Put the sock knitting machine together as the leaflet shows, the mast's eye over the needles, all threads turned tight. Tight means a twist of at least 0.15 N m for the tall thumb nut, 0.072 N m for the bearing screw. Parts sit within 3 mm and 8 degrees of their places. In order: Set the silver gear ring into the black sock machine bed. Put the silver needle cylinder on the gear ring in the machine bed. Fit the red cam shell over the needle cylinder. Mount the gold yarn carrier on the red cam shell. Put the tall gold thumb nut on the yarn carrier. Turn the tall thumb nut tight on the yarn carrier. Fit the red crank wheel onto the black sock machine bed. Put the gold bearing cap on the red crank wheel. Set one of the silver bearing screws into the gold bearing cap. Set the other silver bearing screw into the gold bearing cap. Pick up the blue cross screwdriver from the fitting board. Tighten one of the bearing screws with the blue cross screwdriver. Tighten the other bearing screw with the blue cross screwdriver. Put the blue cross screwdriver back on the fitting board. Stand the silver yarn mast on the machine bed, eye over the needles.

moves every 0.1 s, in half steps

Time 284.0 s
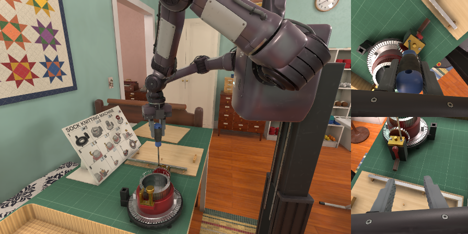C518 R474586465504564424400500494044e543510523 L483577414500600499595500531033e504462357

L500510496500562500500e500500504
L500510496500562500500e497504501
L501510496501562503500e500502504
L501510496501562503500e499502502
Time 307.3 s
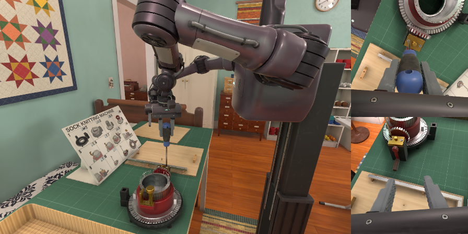C518 R474586465504564424400500494044e543510523 L492576412499600501400499494033e494481343

L503514497500620500500e508472507
L504514495500618500500e509474510
L504514495500618500500e510474513
L502514494500618500500e511474515
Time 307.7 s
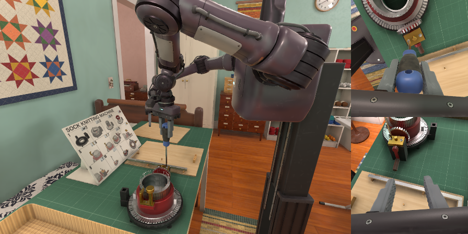C518 R474586465504564424400500494044e543510523 L492576412500600501433499574033e497475344

L502516494498620499500e512472518
L502516494497620501500e513472520
L504516495499618502500e515472523
L502516494499618502500e515472523
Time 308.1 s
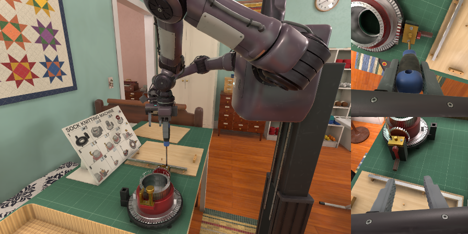C518 R474585465504564424400500494044e543510523 L492576413501600501516499599033e500468348

L502516494499620502500e516472524
L500516494499620502500e519472527
L500516494499618504500
L502516494499618504500
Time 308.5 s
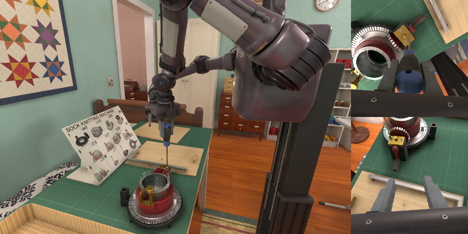C518 R474586465504564424400500494044e543510523 L492576413501600501587499550033e504461352

L500516496499618504500
L500516496499618504500e525474534
L500516496499620504500e524476531
L500516496500620504500e512488518
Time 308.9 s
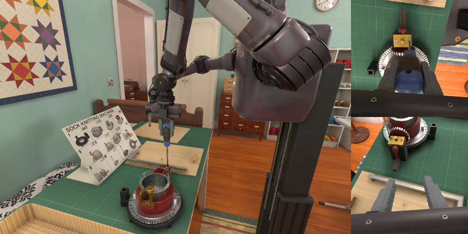C518 R474585465504564424400500494044e543510523 L492576413501600499593499464033e509456358

L500514496501620503500e505494509
L500508496501618503500e504496501
L500502496501602503500e506492500
L499502497501520503500
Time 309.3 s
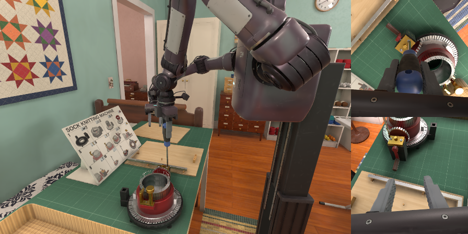C518 R474586465504564424400500494044e543510523 L492576412500600500534500406033e510454359

L503502497501432503500
L503500497502392501500
L503500497500386500500
L501500496501384498500
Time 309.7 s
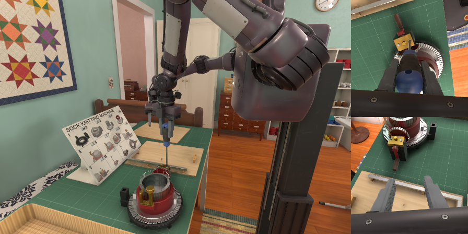C518 R474585465504564424400500494044e543510523 L492576412499600499586500449033e506459354

L501502498502384501500e480526479
L503502499502384501500
L503502497500384500500
L501502496500384500500e484526485
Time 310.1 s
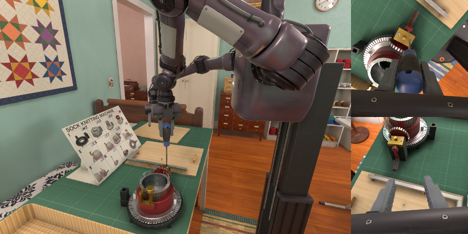C518 R474585465504564424400500494044e543510523 L492576412500600500594500535033e501466349

L501502496500384500500
L503500497500386500500
L503502499502386501500
L503502499502384501500e488526487
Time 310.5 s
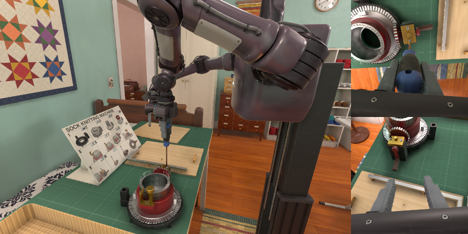C518 R474585465504564424400500494044e543510523 L492576412500600500532500595033e497473345

L503502497501384498500
L503502497501384498500e495514491
L503502497500384500500
L503500497500384500500e494518493
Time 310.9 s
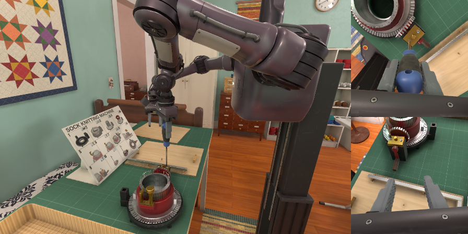C518 R474586465504564424400500494044e543510523 L492576412500600501446499584033e496478343

L503502497500384500500
L501502498500384500500e496510499
L501502496500384500500e500498500
L503500499502384501500e500502500
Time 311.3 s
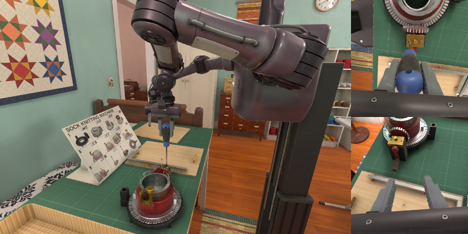C518 R474585465504564424400500494044e543510523 L492576412500600501401499510033e495481342

L504502500502384501500e498506499
L503508499501384498500e500496504
L503514497501392498500e500500506
L503516497500434500500
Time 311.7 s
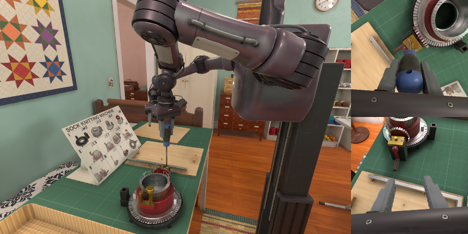C518 R474585465504564424400500494044e543510523 L492576412499600501428499431033e494481343

L503516497500478500500
hold
hold
hold
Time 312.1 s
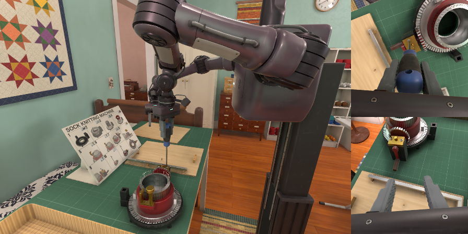C518 R474586465504564424400500494044e543510523 L492576412498600500435499424033e494482343

L501506496503500499500
L503496497
L503494497
hold
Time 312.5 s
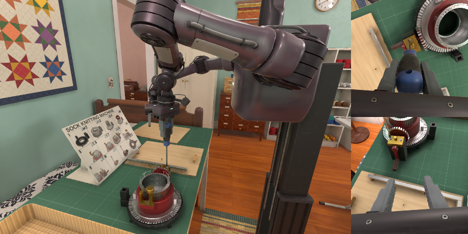C518 R474586465504564424400500494044e543510523 L492575412499600501435500424033e494482342

hold
hold
hold
hold
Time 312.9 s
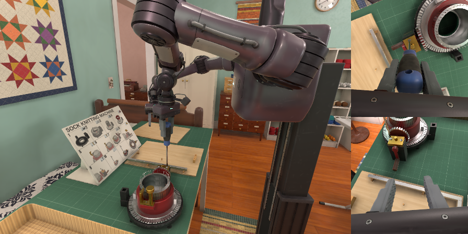C518 R474585465504564424400500494044e543510523 L492575412499600501435500424033e494481342

hold
L501504496
L501506496
L503512497
